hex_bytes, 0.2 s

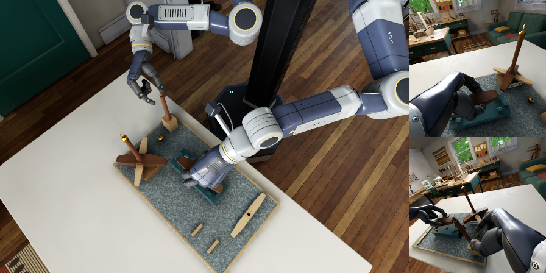R -154 595 412, 57 57 -59, -72 0 -70, 12, tips 15 27 124, 15 66 126, 6 43 74, -10 40 66, -22 39 59. L -44 629 206, -37 89 28, 60 0 80, 25, tips 15 -27 124, 23 -66 125, 7 -68 125, -11 -43 56, -22 -42 51. Base. Camera 733, -2 90 43, 100 2 0

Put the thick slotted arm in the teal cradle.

800800800800800800DF380080080080080080080080080080080080080080080081E83A89777D7FB8E9E2E800800800800800800800800800800800800800800800800800800
